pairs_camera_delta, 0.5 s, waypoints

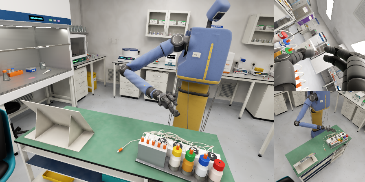R 218 101 825, 25 27 -93, -47 -81 -36, 25, tips 0 -25 159, 15 23 160, -15 23 160. Base. Camera 718, 6 -92 -38

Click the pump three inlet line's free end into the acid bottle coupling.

position x=-102 y=-5 z=+24 rotation rx=+4.6 ry=-28.9 rz=+22.2 grip=-1 thumb thumb_x=+0 thumb_y=+0 thumb_z=+0 index index_x=+0 index_y=+0 index_z=+0 middle middle_x=+0 middle_y=+1 middle_z=+0 | base forward=+0 left=+0 turn_left=+0.0
